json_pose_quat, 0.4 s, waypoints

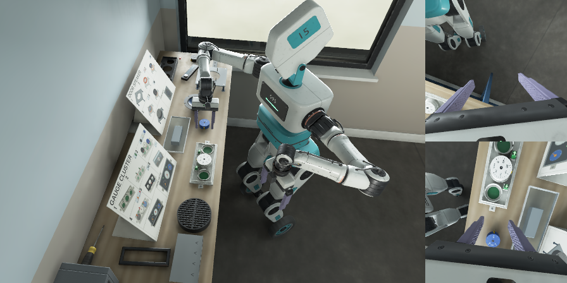R 399 -189 101, 5 6 -100, 88 -47 2, 70. L 335 330 152, 0 0 -100, 0 100 0, 128. Base. Camera 881 798 1225, -31 -58 -75, -89 45 3
{"right": {"position": [0.399, -0.189, 0.101], "rotation": [0.013, -0.856, -0.515, -0.038], "gripper": 0.070}, "left": {"position": [0.335, 0.330, 0.152], "rotation": [0.000, -0.001, 1.000, -0.001], "gripper": 0.128}, "base": [0.000, 0.000, 0.000]}

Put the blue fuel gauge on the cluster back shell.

{"right": {"position": [0.361, -0.267, 0.077], "rotation": [0.000, -0.741, -0.672, -0.009]}, "left": {"position": [0.335, 0.330, 0.151], "rotation": [0.000, -0.001, 1.000, 0.000]}}
